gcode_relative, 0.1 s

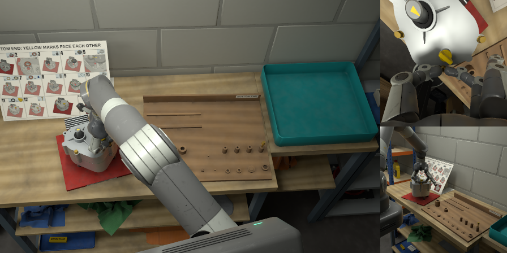R 623 294 167, 0 0 -100, 69 -73 0, 4, tips 0 -15 157, 30 110 169, 0 12 160, -30 113 167. Base. Camera -160 240 1441, 52 -15 -84, -21 -98 4

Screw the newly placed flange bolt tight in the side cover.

G91 G1 X0.0 Y0.0 Z0.0 A0.0 B-0.1 C-11.2 S0.0
M100 (index) 0.0 -1.6 1.2
M100 (ring) 0.0 -1.6 1.8
